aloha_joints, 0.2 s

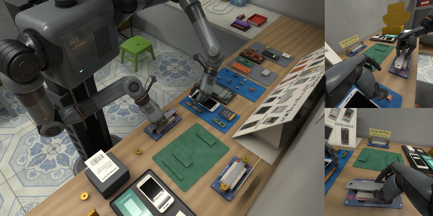R joints -5 6 -66 111 -34 -82 101, 362 97 51, 10 43 -90, 88 -47 -12, 8, tips 16 29 123, 25 62 125, 6 45 64, -14 43 56. L joints 45 87 -72 107 138 -45 -46, 429 264 76, -37 -28 -88, -61 79 0, 38, tips 17 -9 124, 27 -83 125, 6 -44 75, -13 -40 67. Torso joints 750. Base. Camera 682 -429 819, -35 57 -75, 84 54 2
[0.794, 1.526, -1.256, 1.860, 2.402, -0.780, -0.797, 0.39, 0.017, -0.009, 0.124, 0.027, -0.083, 0.125, 0.006, -0.044, 0.075, -0.013, -0.040, 0.067, -0.095, 0.110, -1.158, 1.933, -0.594, -1.435, 1.760, 0.08, 0.016, 0.029, 0.123, 0.025, 0.062, 0.125, 0.006, 0.045, 0.064, -0.014, 0.043, 0.056, 0.750, 0.000, 0.000, 0.000]

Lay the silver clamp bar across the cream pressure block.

[0.794, 1.526, -1.256, 1.860, 2.402, -0.780, -0.797, 0.39, 0.017, -0.009, 0.124, 0.026, -0.083, 0.125, 0.006, -0.044, 0.074, -0.013, -0.040, 0.067, -0.096, 0.111, -1.158, 1.925, -0.596, -1.428, 1.765, 0.00, 0.023, 0.053, 0.115, 0.023, 0.039, 0.115, 0.006, 0.045, 0.064, -0.013, 0.042, 0.057, 0.750, 0.000, 0.000, 0.000]
